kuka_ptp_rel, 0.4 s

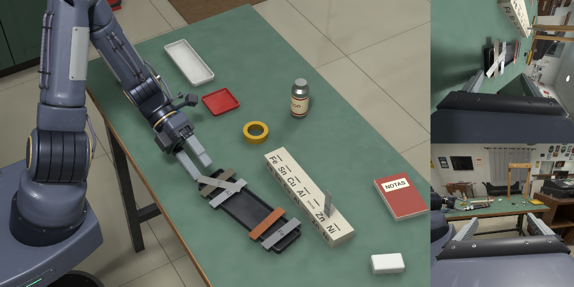R joints 21 24 7 114 68 74 38, 427 -94 1067, 15 99 -7, 99 -14 7, 110. L joints -14 -28 -123 132 -119 -54 -70, 133 478 905, 86 18 -47, 46 10 88, 82. Torso joints 487. Camera 1042 75 2049, -61 30 -73, 48 88 -4

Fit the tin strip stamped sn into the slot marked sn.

L: PTP_REL {A1 -1.00, A2 0.24, A3 1.41, A4 0.51, A5 1.92, A6 1.59, A7 -0.04}
